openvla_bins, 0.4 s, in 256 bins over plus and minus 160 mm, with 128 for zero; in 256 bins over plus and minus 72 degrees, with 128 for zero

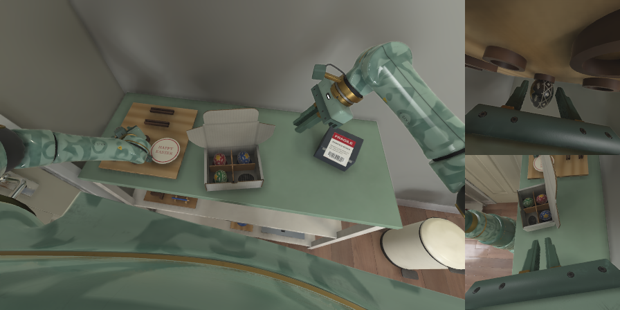R 181 -80 548, -52 45 73, -7 -87 49, 12. L -416 -78 767, -59 -30 75, -73 60 -33, 54. Base. Head 15 60. Camera 665, 0 -50 -87

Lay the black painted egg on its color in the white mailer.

128 128 128 128 128 128 28 128 128 128 128 128 128 109 128 128 128 128 128
